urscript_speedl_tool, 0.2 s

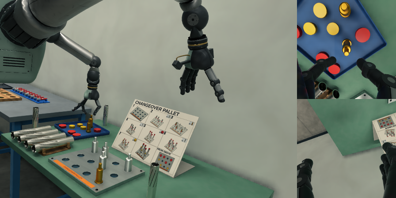R 189 98 784, 29 94 19, -55 0 83, 126, tips 0 -75 145, 23 74 147, 0 74 147, -23 74 147. L -319 391 1475, -2 100 1, 100 2 -2, 38, tips 0 29 145, 23 -98 134, 0 -27 147, -23 -99 133. Base. Camera 524, 2 18 98, 99 -12 0

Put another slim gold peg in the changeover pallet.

speedl(in_tool([0.000, 0.000, 0.000, 0.00, 0.00, 0.00]), a=5) # right
rq_move(0) # right
set_thumb([0.000, 0.000, 0.000]) # right
set_index([0.000, 0.000, 0.000]) # right
set_middle([0.000, 0.000, 0.000]) # right
set_ring([0.000, 0.000, 0.000]) # right
speedl(in_tool([0.006, 0.000, 0.027, 0.00, 0.00, 0.00]), a=5) # left
rq_move(177) # left
set_thumb([0.000, 0.000, 0.000]) # left
set_index([0.000, 0.000, 0.000]) # left
set_middle([0.000, 0.000, 0.000]) # left
set_ring([0.000, -0.006, -0.007]) # left
set_base([0.000, 0.000, 0.00])
